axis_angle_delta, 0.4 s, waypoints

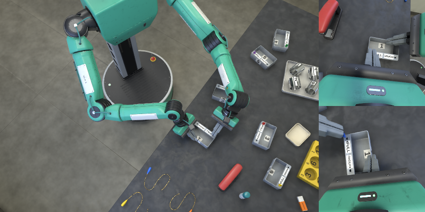R 758 -49 29, 57 17 -81, 30 -95 0, 2. L 807 35 78, 18 -59 -79, -96 -29 1, 1. Base. Camera 995 -330 1282, -35 17 -92, 55 83 -5

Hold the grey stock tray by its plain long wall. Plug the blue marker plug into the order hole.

right position: 0.0 0.0 -0.2; rotation: -0.92 0.37 -0.11 0.1; gripper: 0.0
left position: -2.0 -0.6 0.2; gripper: 0.0
